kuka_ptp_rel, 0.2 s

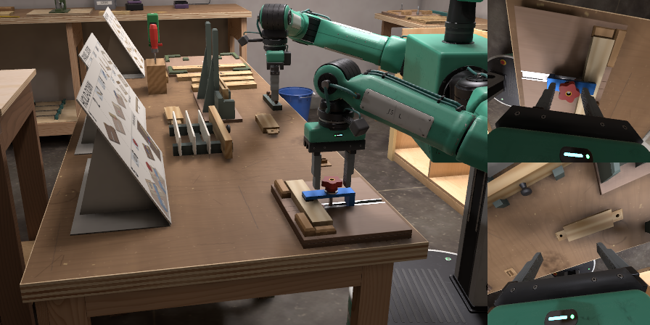R joints 103 28 -82 102 104 -101 76, 534 -75 126, 0 0 -100, 0 -100 0, 110. L joints 82 85 -65 118 98 -105 134, 432 463 71, 0 -1 -100, 99 17 0, 52. Torso joints 397. Base. Camera 578 1480 503, 3 -93 -36, -100 -3 -1

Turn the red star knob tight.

L: PTP_REL {A1 -0.49, A2 0.08, A3 0.63, A4 0.05, A5 -0.11, A6 -0.01, A7 17.64}
L: GRIP(33.2)
